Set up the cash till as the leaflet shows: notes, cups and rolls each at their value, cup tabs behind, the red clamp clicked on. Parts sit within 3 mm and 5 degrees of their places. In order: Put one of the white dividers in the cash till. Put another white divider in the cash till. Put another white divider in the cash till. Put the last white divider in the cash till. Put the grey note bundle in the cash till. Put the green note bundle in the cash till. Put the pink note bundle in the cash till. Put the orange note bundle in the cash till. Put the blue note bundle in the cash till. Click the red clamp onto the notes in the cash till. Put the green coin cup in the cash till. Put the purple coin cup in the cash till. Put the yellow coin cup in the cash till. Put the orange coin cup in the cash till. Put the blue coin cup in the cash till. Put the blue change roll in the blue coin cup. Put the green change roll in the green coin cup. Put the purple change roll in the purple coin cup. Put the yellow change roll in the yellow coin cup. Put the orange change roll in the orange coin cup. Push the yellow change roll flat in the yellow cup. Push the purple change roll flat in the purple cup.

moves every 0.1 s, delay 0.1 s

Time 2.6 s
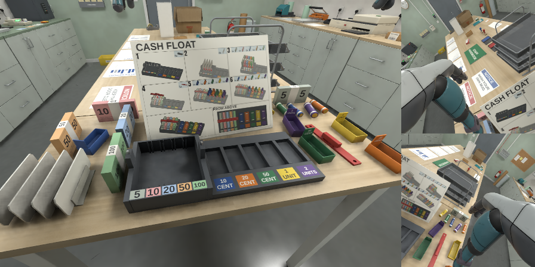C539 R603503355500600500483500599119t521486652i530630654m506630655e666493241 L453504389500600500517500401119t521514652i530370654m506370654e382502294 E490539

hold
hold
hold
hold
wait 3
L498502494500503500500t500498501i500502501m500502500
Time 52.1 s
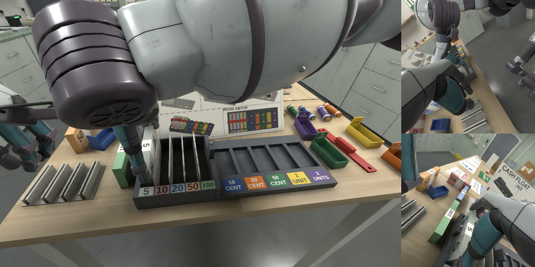C539 R470568326502600507487494599119t521482648i530638649m506636651e582500330 L426554305500600500401500488012t521458653i530426655m506426655e332539226 E493539

R500508503
R500503501499500500500
hold
hold
R500500500i497488504
R500501500t500503501i499495502m501498501
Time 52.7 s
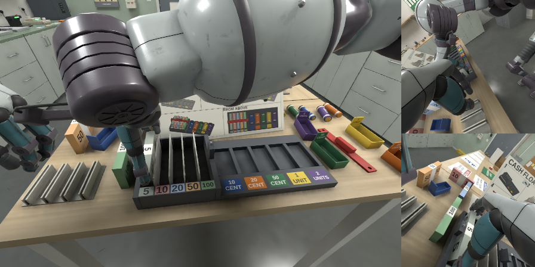C539 R470571327502600503487497599119t521482648i530638649m506635651e583504331 L426554305500600500401500488012t521458653i530426655m506426655e332539226 E493539

R500502500t500499500i500501500m500501500
hold
Rt500499499i500500499m500501499
R500498500t500499499i500500499m500501499
R500497500t498498498i500502498m500502498
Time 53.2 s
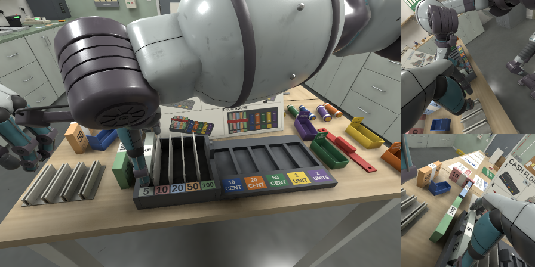C539 R470572327502600503487497599119t522480648i531639648m506637651e583504331 L426554305500600500401500488012t521458653i530426655m506426655e332539226 E493539

R500496500t500494496i500506495m500506495
R500490500t503491495i499507495m500508494
R500483500t501493497i499505497
R500479500t499497498i500502499m500504498
R500481499e502486495
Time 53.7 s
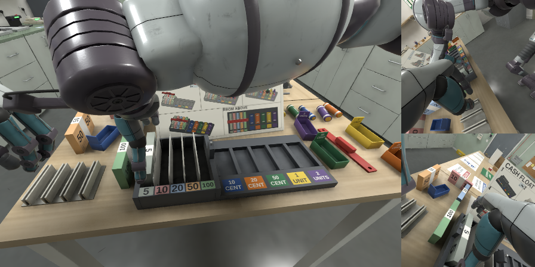C539 R470566327502600503487497599119t522471643i530647643m506645644e583502330 L426554305500600500401500488012t521458653i530426655m506426655e332539226 E493539

R500488499i500499500e502491497
Re500497499
hold
Rt500499500
Rt500501501i500498501m500499501
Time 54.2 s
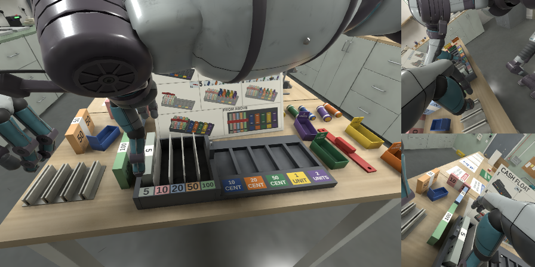C539 R470562327502600503487497599119t521471642i530646643m506646644e584499329 L426554305500600500401500488012t521458653i530426655m506426655e332539226 E493539

R499500501500498500500t500505504i500495504m500495504
R498499502500494500500t500509506i500492506m500492506
R496498504500489500500t501511506i500490507m500490507
R494497505500485501500t501508504i500489506m500489506
R493497506499482501500t500506503i500489505m500489504
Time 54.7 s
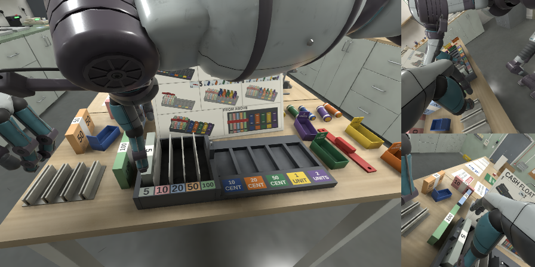C539 R469562328502600503475497597119t521480648i530636650m506637651e586500329 L426554305500600500401500488012t521458653i530426655m506426655e332539226 E493539

R493497506499480501500t500504502i500489503m500489502e518509497
R493498507499480501500t500506503i500490502m500489501
R492498507500480501500t500507503i500492501m500489501
R492498507499479501500t500509502i500492500m500489500
R492499506499479501500t500510501i500491500m500490500
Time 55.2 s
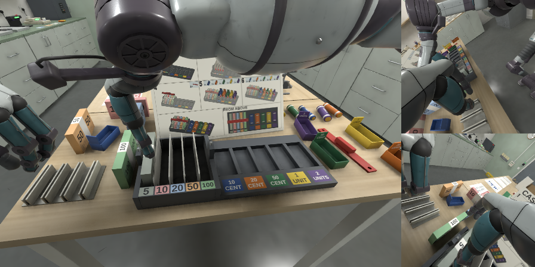C539 R464560331501600503442498581110t521489653i530620655m506619655e594505328 L426554305500600500401500488012t521458653i530426655m506426655e332539226 E493539

R493499507499479501500t500510501i500490500m500490500e511512499
R492498507499480501500t500508499i500490500m500490500
R492498506499480501500t500506499i500489500m500489500
R492499506499479501500t500508499i500489500m500489500
R492500507499479500500t500509500i500489500m500489500
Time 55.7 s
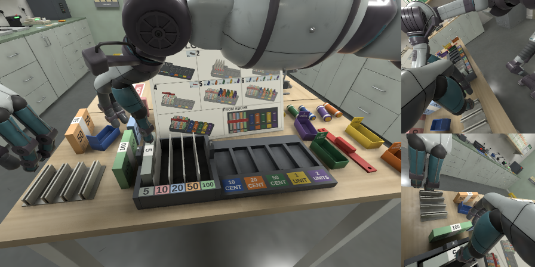C539 R460559334500600502415499553079t522503653i530603655m506602655e598512328 L426554305500600500401500488012t521458653i530426655m506426655e332539226 E493539

R492501507499480500500t500510500i500490500m500489500e497513504
R492504507499480500500t500511500i500490500m500493500e496512504
R492506507500480500500t500511500i500494500m500494500
R491508506500480500500t500511500i500494500m500496500
R491511506499480500500t500511500
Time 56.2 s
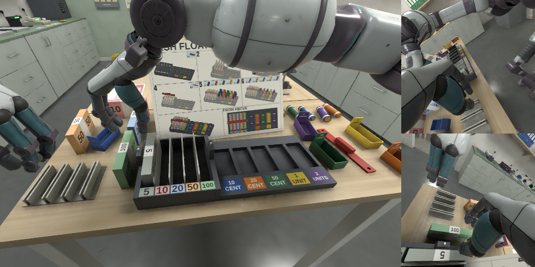C539 R456561338500600501402499518049t521519653i530588655m506588655e596520331 L426554305500600500401500488012t521458653i530426655m506426655e332539226 E493539

R492512506499481500500t500501500
R494512506499483500500t500504499i500496499m500497499
R495509504500487500500t500502500i500500499m500499500
R497507502500492500500t500501500
R498503501t500505500i500498500m500499500
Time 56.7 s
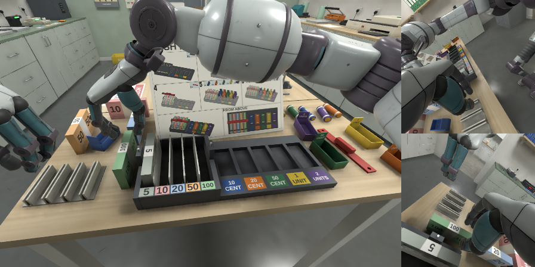C539 R452567340499600500401499488037t522527653i530584654m506585654e589530334 L426554305500600500401500488012t521458653i530426655m506426655e332539226 E493539

Rt500501500i500501501m500501500
R500500500t500502500m500500499
Rt500501500m500501500
R500501500
R500505500e500499500
R500510500499499499500e501500500
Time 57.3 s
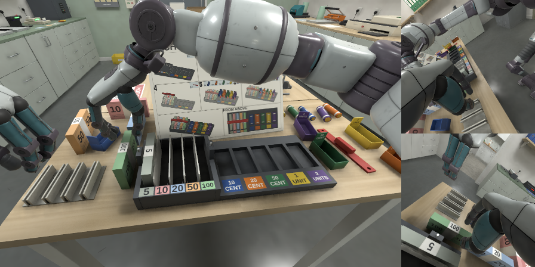C539 R452568341499600500401499486035t522530653i530585655m506586654e588531334 L426554305500600500401500488012t521458653i530426655m506426655e332539226 E493539

R500513500e499506501
R500513500500500500500e501506500
R500508500e501504500
hold
hold
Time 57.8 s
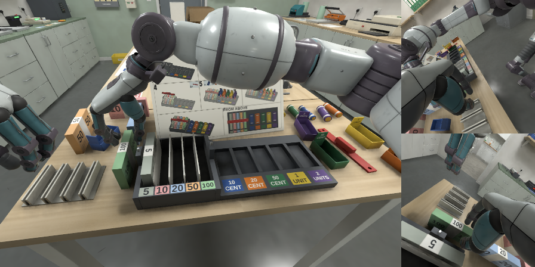C539 R452572340500600499401500486035t522530653i530585655m506586654e588532334 L426554305500600500401500488012t521458653i530426655m506426655e332539226 E493539

hold
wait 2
Rt500503500i500496500m500497500
Rt500505500i500494500m500495500
Ri500494500m500495500
Rt499504500i500494500m500495500
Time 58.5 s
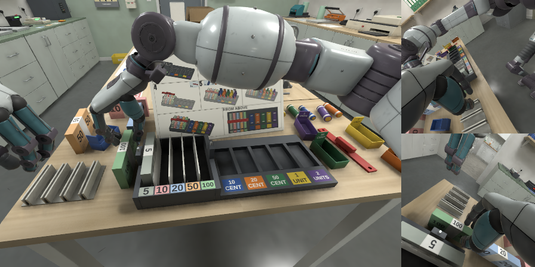C539 R452572340500600499401500486028t522534653i530581655m506582654e589532334 L426553305500600500401500488012t521458653i530426655m506426655e332539226 E493539

Rt499504500i500494500m500495500
Rt500504500i500494500m500495500
Rt500504500m500495500
Rt500499500i500499499m500495500
Rt500504499i500495498m500499499
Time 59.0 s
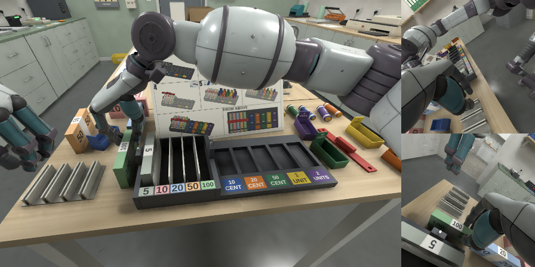C539 R452572340500600499401500486018t521537654i530575655m506575655e589532334 L426553305500600500401500488012t521458653i530426655m506426655e332539226 E493539

Rt501510498i500492498m500499499
Rt502516496i500490497m500498498
Rt501516495m500496498
R500498500i499489496m500495498
R500494500t501515496
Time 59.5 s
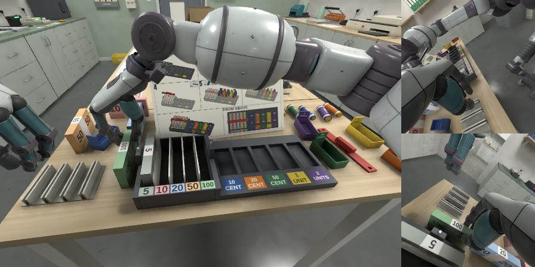C539 R452572340500600499401500486016t521538653i530574655m506575654e589532334 L426553305500600500401500488012t521458653i530426655m506426655e332539226 E493539

R501486500
R502477499
R504467499e502482498
R507458499e503477497
R512452499e505477496
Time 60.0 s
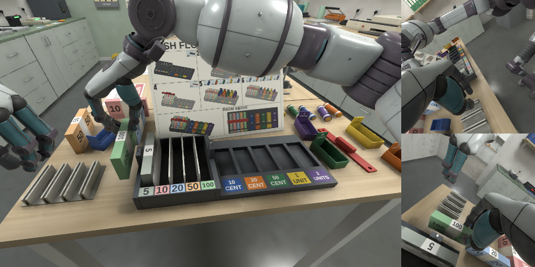C539 R453561340500600500401500486016t521538653i529574655m506575654e589528334 L426554305500600500401500488012t521458653i530426655m506426655e332539226 E493539

R517450498501500500500e510478494
R524454498e517477491
R534464497502500500500
R544479497503501500500
R553492497503501500500
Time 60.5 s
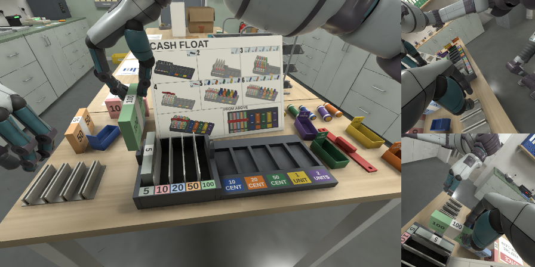C539 R467538339499600503401500486016t521538653i529574655m506575654e597517330 L426553305500600500401500488012t521458653i530426655m506426655e332539226 E493539

R557503496503500500500e553509476
R558511496502500500500e553513473
R552516496502500500500e547514473
R541521498502500499500e538516477
R527521499e527514483
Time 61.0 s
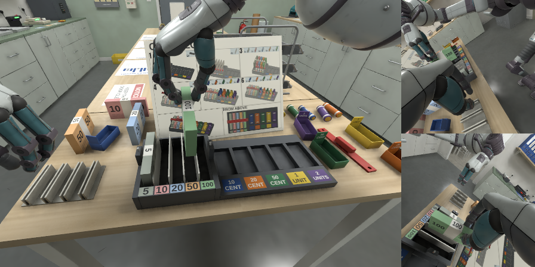C539 R495542338498600510401499487016t521538653i529574655m506575654e623522317 L426553305500600500401500488012t521458653i530426655m506426655e332539226 E493539

R514518500500500499500e515509490
R506511499
R502505500
hold
R500500500
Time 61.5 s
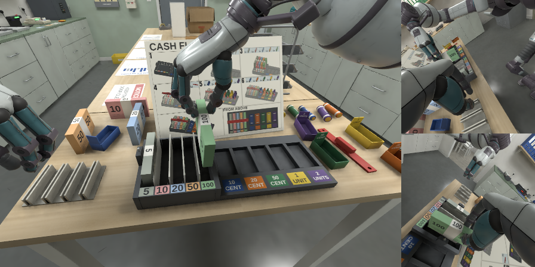C539 R501549337499599510401500487016t521538653i529574655m506575654e631527311 L426554305500600500401500488012t521458653i530426655m506426655e332539226 E493539

hold
R499504500499501499500
R498513501497502499500
R498521501496501499500
R499524501
R500520499
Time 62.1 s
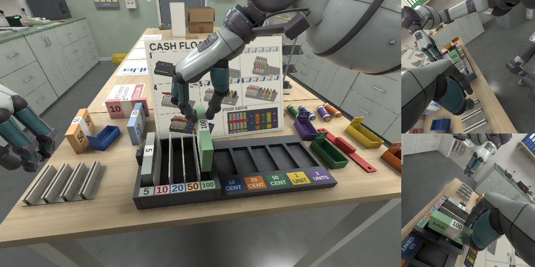C539 R500554338500600507401501488016t521538653i529574655m506575654e631529312 L426554305500600500401500488012t521458653i530426655m506426655e332539226 E493539

R501511497
R501508497499500500500
R500511500497500499500e501502500
R499516504495500499500
R499519507494500499500
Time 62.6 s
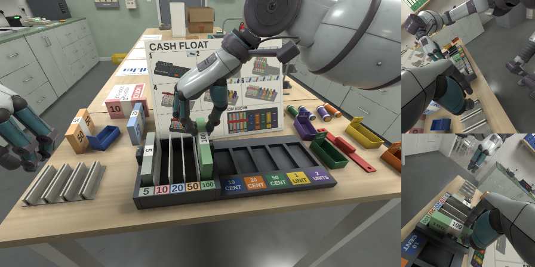C539 R501562337501600504401501488016t521538653i529574655m506574654e631533312 L426554305500600500401500488012t521458653i530426655m506426655e332539226 E493539

R499518506494500500500
R500512504496500500500
R500506502498500500500
hold
hold
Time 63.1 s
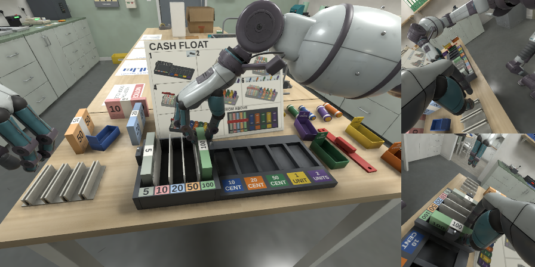C539 R500569339501600496401501488016t521538653i529574655m506575654e630537313 L426554305500600500401500488012t521458653i530426655m506426655e332539226 E493539

hold
hold
Li500499500
Lt500510502i500486501m500494500
Lt499537502i500456498m499471501
Lt499562493i500436488m499440493
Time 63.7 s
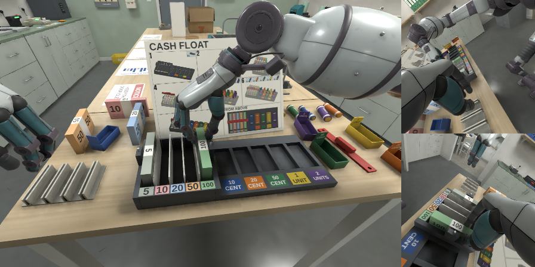C539 R500569339501600496401501488016t521538653i529574655m506575654e630537313 L426554305500600500401500488025t521464655i530417656m506422655e332539226 E493539

Lt498568479i499438479m500430481
Lt498548478m501447477
Lt501525482i500479486
Lt502509491m500490492
Lt502504495
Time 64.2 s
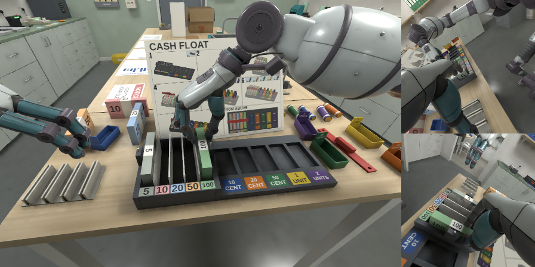C539 R500569339501600496401501488016t521538653i529574655m506575654e630537313 L426554305500600500401500488119t520542633i530343633m506342633e332539226 E493539

Ri500490497m500496499 Lt501499500i500501500m500500501
R500501500t501507499i500495499m500498500 L500500506t500491509i500505505m500504505
Rt500499500i499500500m500500499 L500501515t500488511i500508508m500508508
Ri500501500m500501500 L500502529i500510509m500510508
L500503545t500497502i500506505m500506505
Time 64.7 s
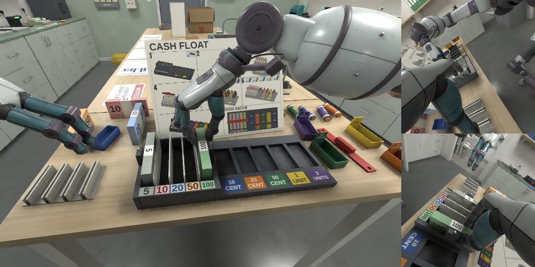C539 R500570339501600496401501488019t521536654i529575655m505575654e630537314 L426554309500600500401500488119t521535640i530347637m506346638e333540229 E493539

R500500501t500500499i500501499m500502500 L501504557i500506504m500505504e513508548
R500499501t500499500i500502500m500503500 L502505564m500503503e517507552
R500498501t500495500i500506500m500508500 L502505567501500500500t500499500i500502502e521506554
R500497500i500507500 L503505568t500498501e523504552
R501494500500501500500t501498500 L503505568501500500500m500501500
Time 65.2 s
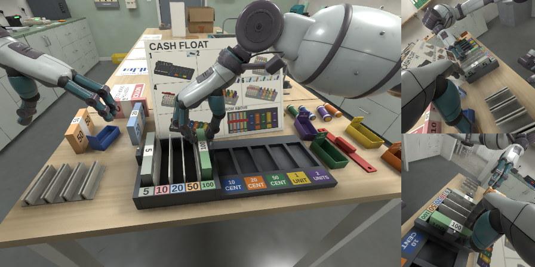C539 R500569339502600496401501488027t521533653i529579655m505581654e630537313 L426556341501600499401501488119t521533641i530354643m506353644e341544254 E493539

R504488500500503500500t501501500 L504505567
R513482501500508500500e512488489 L506507567e531501548
R525477502500514500500e524485479 L507507567502500500500i500503501m500501501e534497547
R540477503501522500500t500501500i501500500e537487466 L510506563i501500500m500499500e536497545
R553482504502530501500e546490453 L512507558t500499500i500499500e536496540
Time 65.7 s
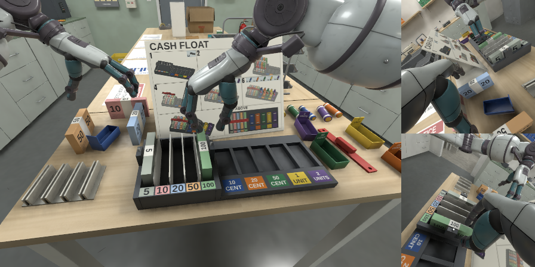C539 R508561340501600496400502504030t521533653i529583655m506583654e635532309 L429560377503600499401502489119t521531642i530356644m506354645e357545281 E493539

R562488504502534501500e548493444 L511507546
R565491505502536500500e546498441 L508504532
R561493504502535500500e537499445 L504503517
R556494504501533499500e530500451 L501501507501499500500
R545495503501527499500
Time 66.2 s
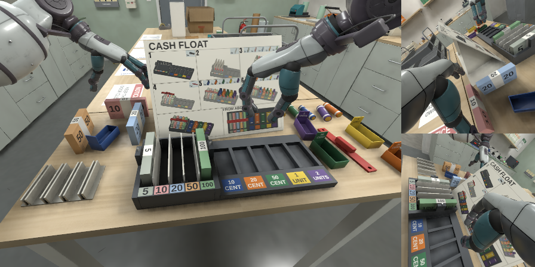C539 R540555343499600499422500563030t521533653i530583655m506583654e658529280 L433563395502600499401502488119t521529642i530354643m506353644e372544297 E493539

R530497503501518499500 L499500500501500500500
R516499502501510498500
R506500501
hold
hold
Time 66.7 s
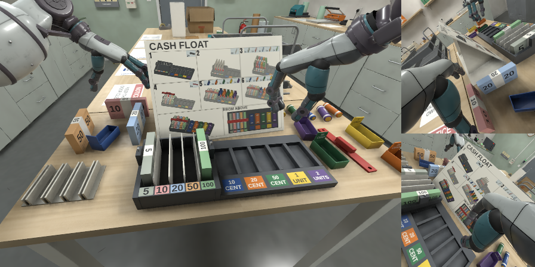C539 R552554344500600500440500580030t521533653i530583655m506583654e664530269 L433563395502600500401502488119t521529642i530354643m506353644e372544297 E493539

hold
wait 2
R499500501
hold
hold
L500501500
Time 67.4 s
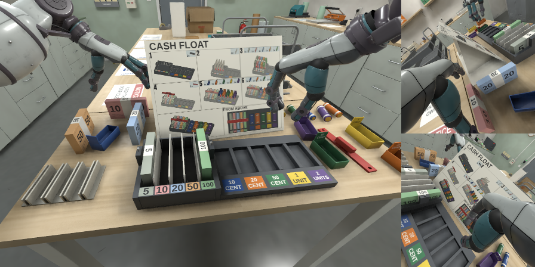C539 R552554344500600501440500580030t521533653i530583655m506583654e664530269 L433563395502600500401502488119t521529642i530354643m506353644e372544297 E493539

L501507500
L501514501
L501521501
L501524501500500499500
L500522500
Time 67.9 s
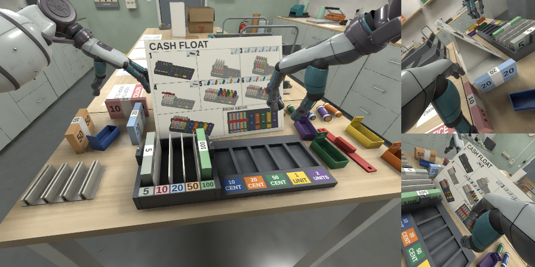C539 R552554344500600501440500580030t521533653i530583655m506583654e664530269 L434568395502600500401502488119t521529642i530354643m506353644e372547296 E493539

L499516500
L500508500
R500500499
L500500500
R500500500
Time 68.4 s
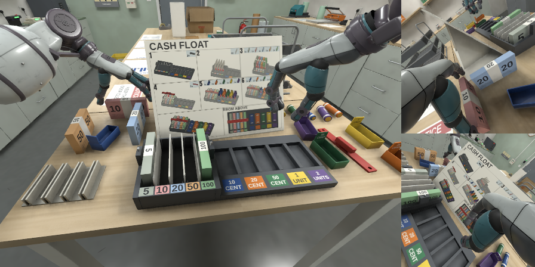C539 R552554344500600501440500580030t521533653i530583655m506583654e664530269 L434575395503600500401503488119t521529642i530354643m506353644e371551295 E493539

Lt500499501i500504502m500502501
Lt500495504i500507505m500506504
Lt500492506m500509506
Lt500490506i500506504m500505504
Li500506504m500505504
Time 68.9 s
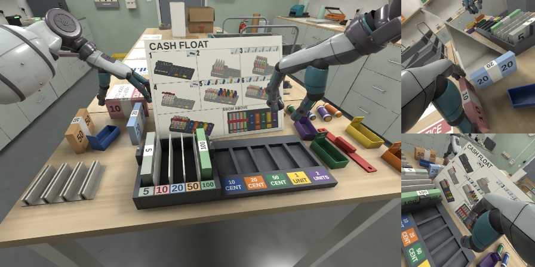C539 R552554344500600501440500580030t521533653i530583655m506583654e664530269 L434575395503600500401503488119t521524647i530360648m506360649e371551295 E493539

Lt501503497i500504501m500501500
Lt501499498i500507502m500502499
Lt500493501i500510503m500503500
L500500500t499489503m500503500
L499495500t500490503i500508503m500503501
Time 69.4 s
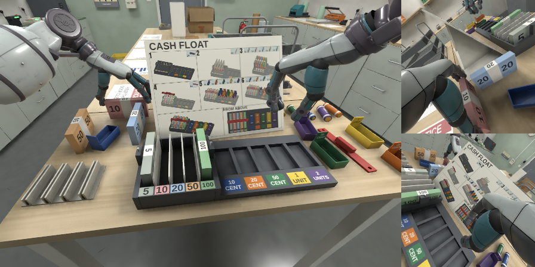C539 R551554344500600500440500580030t521533653i530583655m506583654e664530269 L434575395503600500401503488119t521521646i530364650m506364650e371551295 E493539

L499488499i500510504m500503502e500491502
L499475498i499512504m500504502e499484501
L498462495500501500500t499494502
L495451491
L493448487500502501500
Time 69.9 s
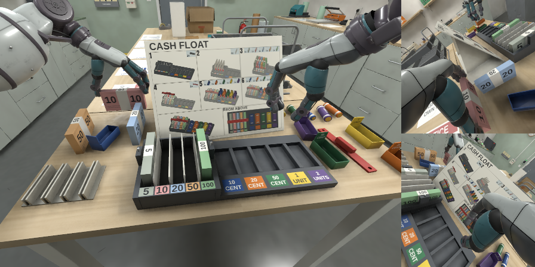C539 R551554344500600500440500580030t521533653i530583655m506583654e664530269 L433563394503600500401503489119t522520648i530363650m505365651e371545296 E493539

L492455476500505501500e492480493
L493466465500509501500e486486487
L500480453500514501500e484496485
L510490446499519501500e486502486
L525496446499524501500e493504492
